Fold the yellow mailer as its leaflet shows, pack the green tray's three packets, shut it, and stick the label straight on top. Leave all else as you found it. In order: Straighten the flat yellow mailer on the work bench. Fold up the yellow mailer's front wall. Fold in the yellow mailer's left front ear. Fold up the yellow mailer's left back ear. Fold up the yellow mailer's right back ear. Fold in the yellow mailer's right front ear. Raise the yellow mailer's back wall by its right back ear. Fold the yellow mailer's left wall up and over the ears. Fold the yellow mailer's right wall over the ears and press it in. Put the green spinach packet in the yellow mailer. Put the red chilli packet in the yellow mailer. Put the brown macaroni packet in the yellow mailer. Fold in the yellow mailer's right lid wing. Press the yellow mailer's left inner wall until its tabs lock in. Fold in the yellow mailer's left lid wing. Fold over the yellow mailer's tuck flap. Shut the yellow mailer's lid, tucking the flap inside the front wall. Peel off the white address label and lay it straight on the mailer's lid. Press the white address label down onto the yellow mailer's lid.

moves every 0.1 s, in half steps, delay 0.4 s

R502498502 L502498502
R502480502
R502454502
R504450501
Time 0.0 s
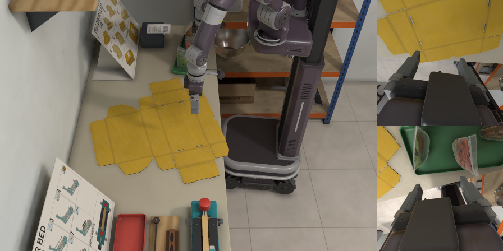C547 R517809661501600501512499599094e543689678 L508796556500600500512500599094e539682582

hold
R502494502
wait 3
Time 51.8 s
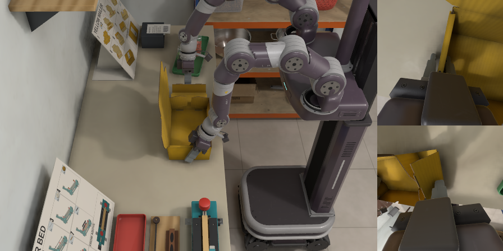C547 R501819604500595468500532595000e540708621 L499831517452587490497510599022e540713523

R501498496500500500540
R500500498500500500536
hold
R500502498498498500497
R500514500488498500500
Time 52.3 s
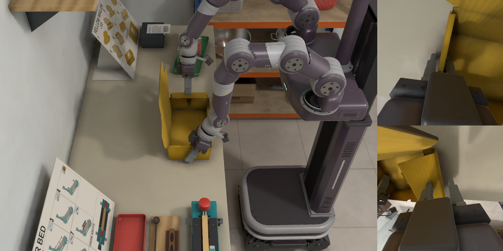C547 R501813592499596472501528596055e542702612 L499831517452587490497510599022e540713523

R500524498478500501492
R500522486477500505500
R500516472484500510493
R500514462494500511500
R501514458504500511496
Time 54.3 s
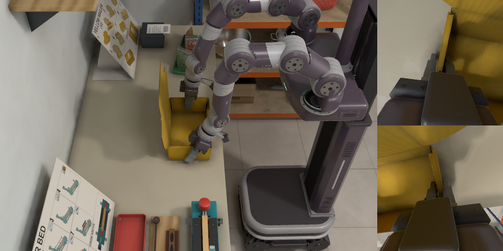C547 R500828585486599505501495600017e540709594 L499830517451587489496510599022e540712523

hold
R499508508508504503500
hold
hold
R500500500500500500500 L500498500500500500500
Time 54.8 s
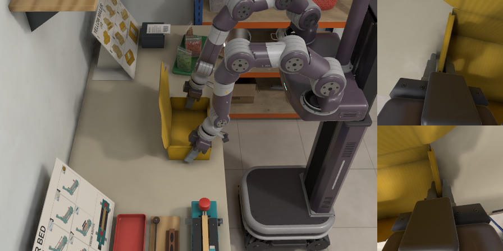C547 R500828586472596509502492600014e545710592 L498830517451587489496510599022e540712523

hold
R502498502502500500510
R503498505504502501503 L502500500
hold
R502500502
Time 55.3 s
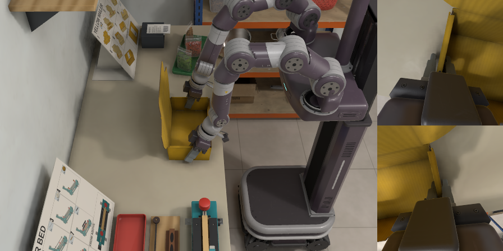C547 R500828586472596507502493600014e545710593 L498830517452587490497510599022e540712523

hold
R502500502502500500500
R503504505508502503500
R503506507511502508500
R501508504508502515500
R501510504505502521500
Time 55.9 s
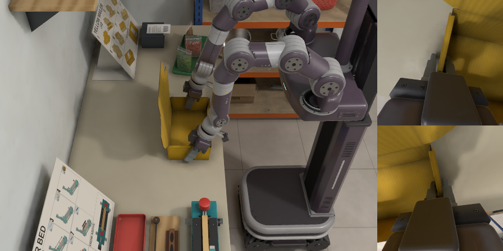C547 R500828586472596508503492600017e545710592 L498830517452587489497510599022e540712523

R504510503503502521500
R504512503501500520500
R504516503501500518500
R504518501501502516500
R506520501
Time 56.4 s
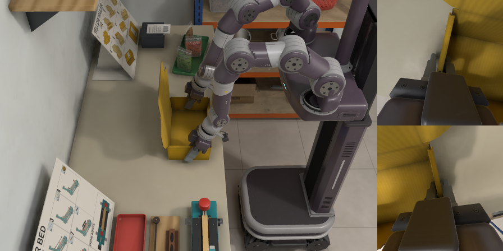C547 R500829587463592513505488599018e551714592 L498830517452587489497510599022e540712523

R506522501504502503497
R506528501
R506530501
hold
hold
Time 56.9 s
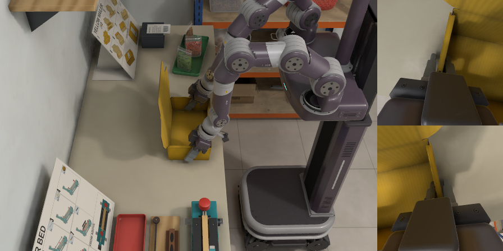C547 R499831587451586512506490599019e560721594 L498830517452587489497510599022e540712523

hold
hold
hold
R504520503503500507503
R503518505
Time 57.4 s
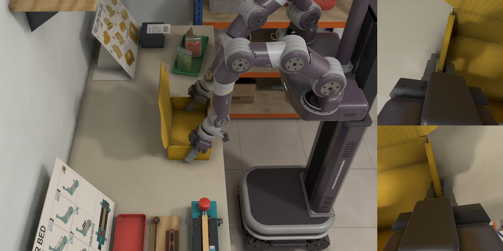C547 R500832587453587512506489599019e558721593 L498830517452587489497510599022e540712523

hold
R503522505
R503524505
R503526505
hold
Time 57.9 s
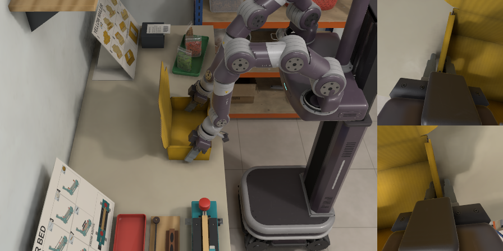C547 R500832587453588512506489599022e558721593 L498830517452587489496510599022e540712523

R503526505
hold
hold
R503516505503502507510 L500500500500500502510
R503506505503500507521 L500500500500500500520
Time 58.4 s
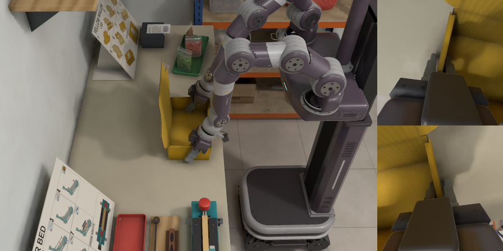C547 R500832587453588512506489599021e558721593 L499830517452587489496510599022e540712523

R504494501502500500500 L502492502509502493500
R507480497501500492500 L504480503516506486500
R507464497502500484500 L508460501514504476500
R506454499501500480500 L510442500507502467500
R506450501500500476500 L510430502504500462500
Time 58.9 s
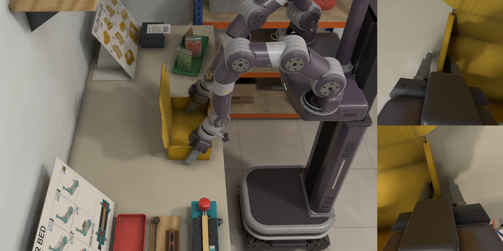C547 R500832587453587513507489599042e558720593 L499830517452587489496510599042e540712523

R506448503500500474500 L511424496502500462500
R506446503500500474500 L521430467501500468500
R510444504500498474500 L535440433502500474500
R510448512499486478500 L544466410502500484500
R506452523497472481503 L543488406501500492500
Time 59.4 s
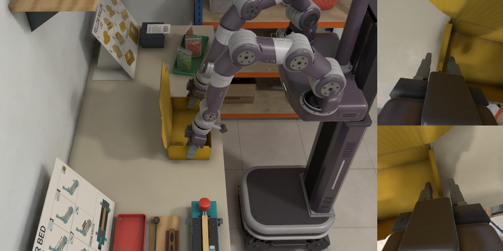C547 R502823587467594514505487599042e550707591 L500820517473596499500501600042e543700519

R503458533498464486500 L528500440499500496500
R502464539498462490500 L512500478
R499470542499462492500 L502498498
R499476544499464494500
R497480546501462496500
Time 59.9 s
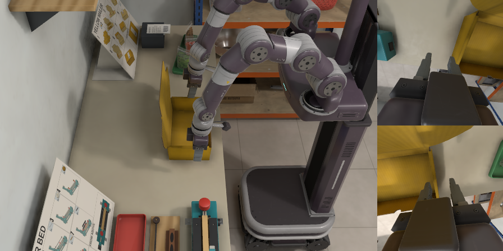C547 R503809589486598511492487599045e547694595 L508808500491600501500499600042e549691508

R497482546500462498500
R497484544500462498500
R497488544500462498500
R497490544500462500500
R497490542502462500500
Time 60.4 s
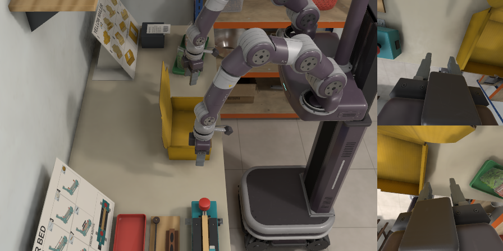C547 R503802600490599506458490590045e548688604 L509808497492600500500500600042e549691507

R498492540502462498500
R498494538502462498500
R498496538502462498500
R498496538502464498500
R498498536502462498500
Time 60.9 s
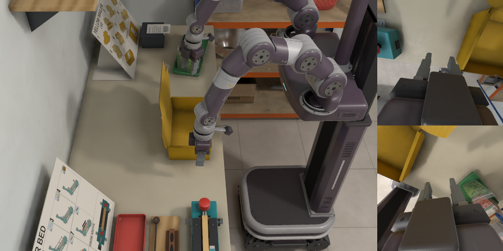C547 R502799611490599502430491570045e548685613 L509808497492600500500500600042e549691507

R498498536502462498500
R498498536502462498500
R499498534502462500500
R499500534502462500500
R499500534502462498500
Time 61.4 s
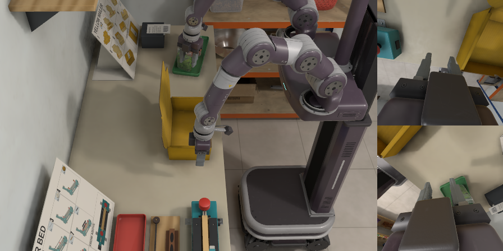C547 R501798621491600500410492542045e548685619 L509808497492600500500500600042e549691507

R499500534502462498500
R499500534502464498500
R499500532502464498500
R499500534502462498500
R499500534502462498500
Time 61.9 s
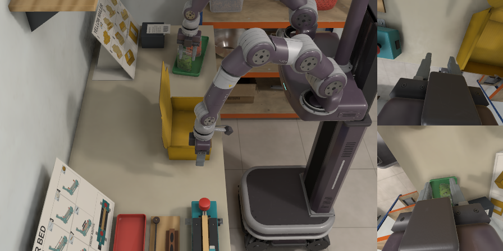C547 R500798630493600498401493508045e548687625 L510808497492600500500500600042e549691507

R499500534502462500500
R499500532502462500500
R499500534502462498500
R499500532504462499500
R499500534504464499500
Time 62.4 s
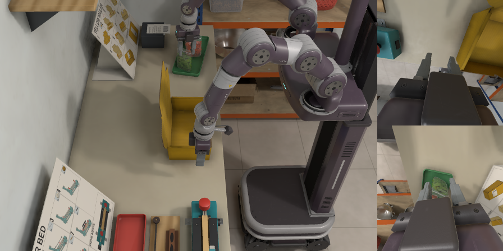C547 R499799638496600497404495474045e547689631 L510808497492600500500500600042e549691507

R499500532502464498500
R499500532502462498500
R499500534502462500500
R499500532502466500500
R499500520502478500500
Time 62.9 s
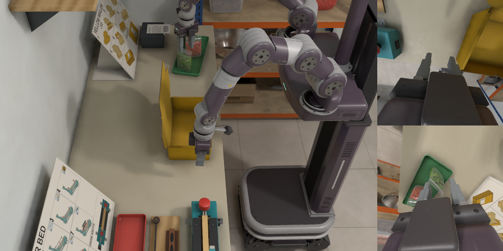C547 R498799647498600498418497443045e546691635 L509808497492600500500500600042e549691507

R501498506
hold
hold
hold
hold
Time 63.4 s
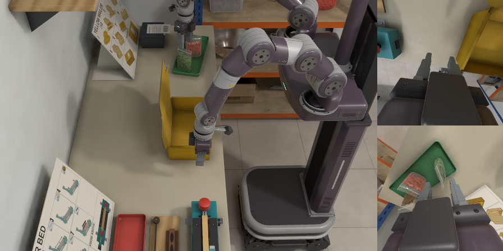C547 R497800655499600499439498421045e546694640 L510808497492600500500500600042e549691507

hold
R504496499 L504498499
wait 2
L502498500
hold
R500514498500496498500
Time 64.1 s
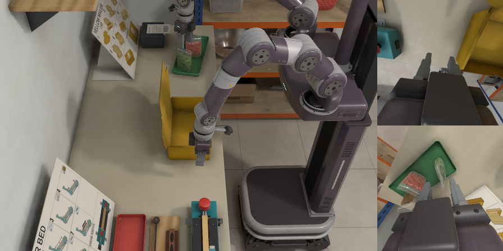C547 R497800655499600499439498420045e546694639 L510808497492600500500500600042e549691506

R497542495500490498500
R495560495502488498500
R496562497
R500544498
R504520499
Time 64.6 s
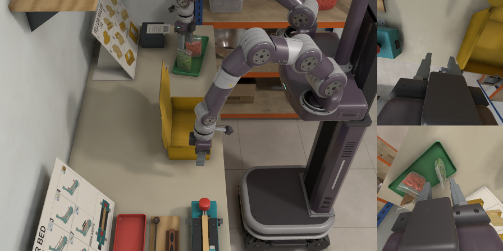C547 R497802655500600499441499419045e546695639 L510808497492600500500500600042e549691506

hold
hold
R502498500500500500460
R502498500500500500460
R502498500500500500460
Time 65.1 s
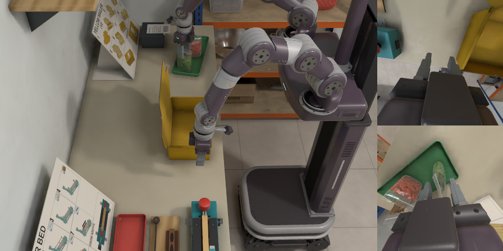C547 R497813654500600500445500417045e541704640 L510808497492600500500500600042e549691507

hold
hold
R502498500500500500482
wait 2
R500474498500506502500
R503430494497514506500
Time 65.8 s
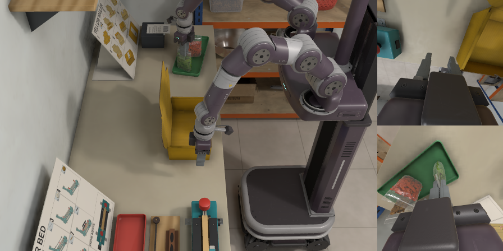C547 R497813654500600500445500417005e541704640 L510808497492600500500500600042e549691506

R506404477495522509500
R512408449492530511500
R516432422492534511500
R517456402492536511500
R517474389492534511500
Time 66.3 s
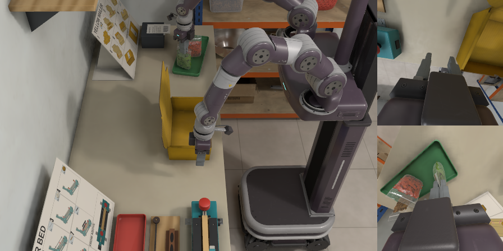C547 R496807654499600499441499420004e543699639 L510808497492600500500500600042e549691506

R518480387492534511500
R518482387490534511500
R516482387490532511500e516472440 Le502502500
R512486386492528511500
R508490384493524509500e508492463 Le492496499
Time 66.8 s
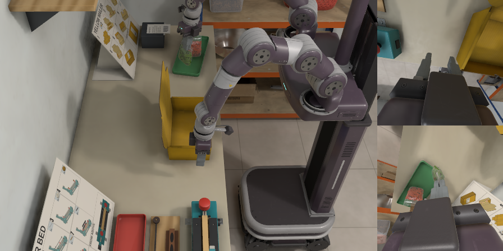C547 R500791634487599496421487440002e553682628 L510808497492600500500500600042e549691506

R504496383493522507500
R498496382495520507500
R498498382495518507500
R498498384495518507500
R498500384495518507500
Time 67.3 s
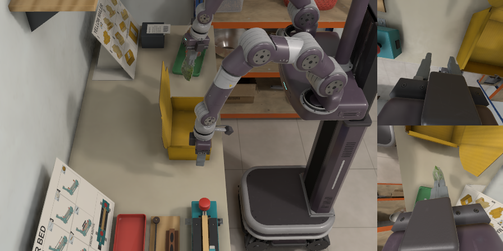C547 R503788605476597496410476465002e557676612 L510808497492600500500500600042e549691506

R498500386495516507500
R498500386495516507500
R498500386495516507500
R498502386495516507500
R495506388495516507500
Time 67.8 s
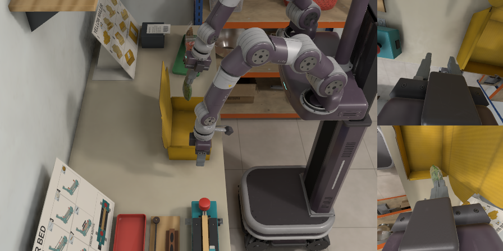C547 R501787575470595498406470481002e559679594 L510808497492600500500500600042e549691506

R492524396495514505500
R487552413495508503500
R489554440
R496530473
R501506494
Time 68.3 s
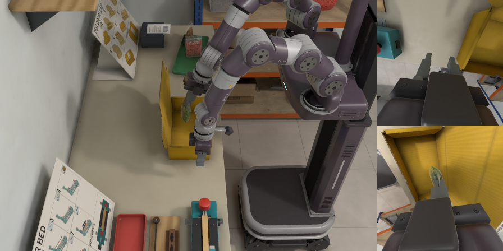C547 R499788545464593500407464497002e561688577 L510808497492600500500500600042e549691506

R504498503500500502500
hold
hold
hold
hold
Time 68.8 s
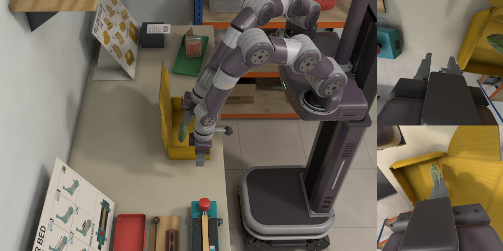C547 R497798532463593500407463501002e559700569 L510808497492600500500500600042e549691506

R501498504
R501496506
hold
hold
hold
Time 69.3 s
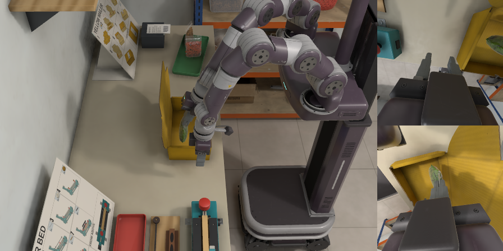C547 R497798532463593500407463501002e559700568 L510808497492600500500500600042e549691506

hold
R487538494
R474576486
R476582488
R483558493498498502524
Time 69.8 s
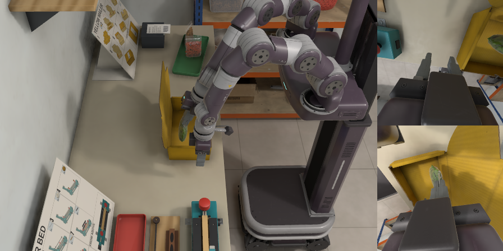C547 R497797532463593500407463501002e558699569 L510808497492600500500500600042e549691506

R500532498
R514512500498500502509
R526504502
R536508502
R546520501500500498500
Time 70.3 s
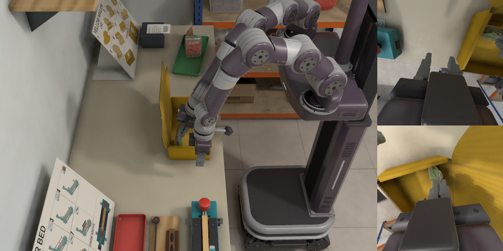C547 R492812530463593501407463500023e554714566 L509808497492600500500500600042e549691506

R554532502501500494500
R554538502500500486500
R546536503499500478508
R536532504501500470500
R526524502499500469500
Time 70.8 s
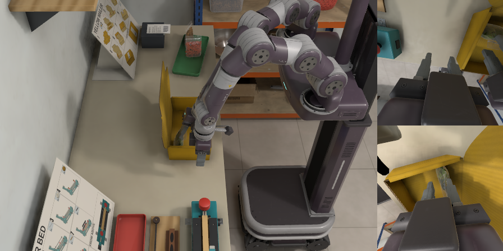C547 R499816530463593500407463501032e556713564 L510808497492600500500500600042e549691506

R514512500497500479500
hold
hold
hold
R499452506500508498504
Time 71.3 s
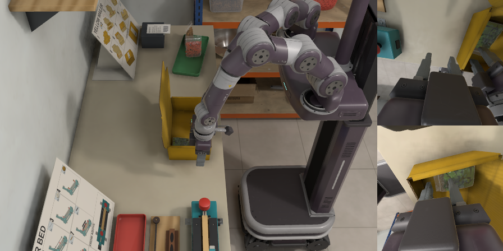C547 R510825530482598500402482501040e555718563 L510808497492600500500500600042e549691506

R494408513498518498506
R491394533498526498500
R493414558498528498500
R493442584498528498500
R495470607499528496500
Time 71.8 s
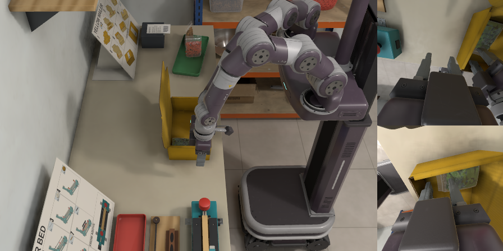C547 R510823530486599500401486503044e555716564 L510808497492600500500500600042e549691506

R496484617499526496500
R498488619500526498500
R498486617500526498500
R498486617500526498500
R498488617501526496500
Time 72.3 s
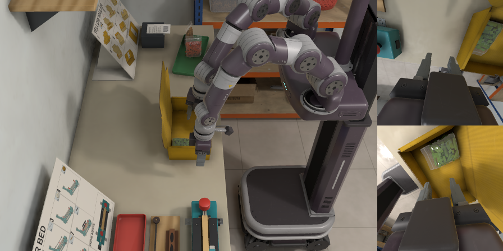C547 R508804546488599501404488526046e555697575 L510808497492600500500500600042e549691506

R498488619498526498500
R498488619498526498500
R498486619500526498500
R498488617500528498500
R500492617500528498500
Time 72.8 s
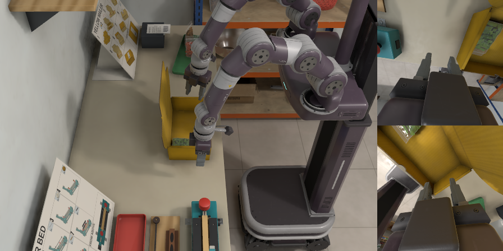C547 R507801576490600502413491548046e552689592 L510808497492600500500500600042e549691506

R500494617501528496500
R502494618501528496500
R502498618500530498500
R502500618500532498500
R504502618498532498500
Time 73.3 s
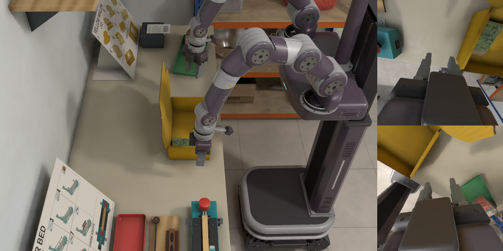C547 R506798606493600501426494567046e551684610 L510808497492600500500500600042e549691506

R506500618498530498500
R504502618500532498500
R504502616500532498500
R504502616500532498500
R504502616500530498500
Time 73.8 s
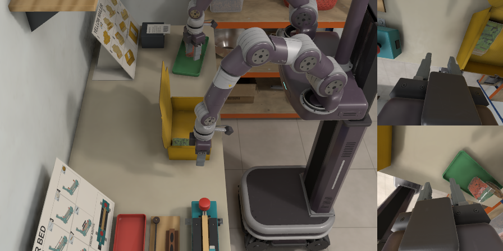C547 R506798635496600501447497584046e551685628 L510808497492600500500500600042e549691506

R504502618501530496500
R505502610501530496500
R505500572500520498500
R504498527
hold
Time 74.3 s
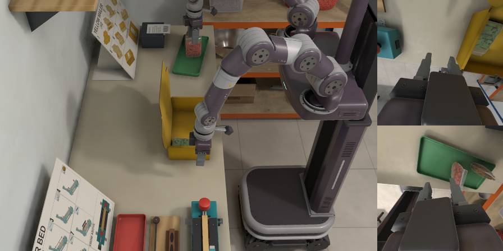C547 R507799665498600500472500596046e551691645 L510808497492600500500500600042e549691506

hold
hold
hold
R502500498
hold
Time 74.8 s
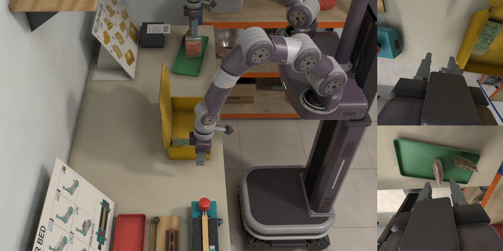C547 R507799680500600499486501599046e552696653 L510808498492600500500500600042e549691506

R503498496
hold
hold
hold
R503528496500492502500
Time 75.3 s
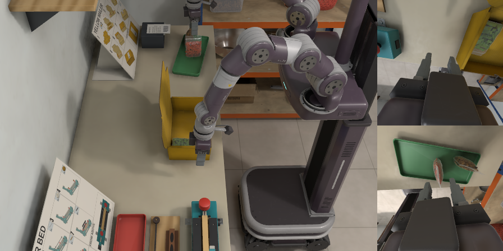C547 R507800680500600500486500599046e552696653 L510808497492600500500500600042e549691506

R503556492500486502500
R503564492500490500500
R503554496
R502532498
hold
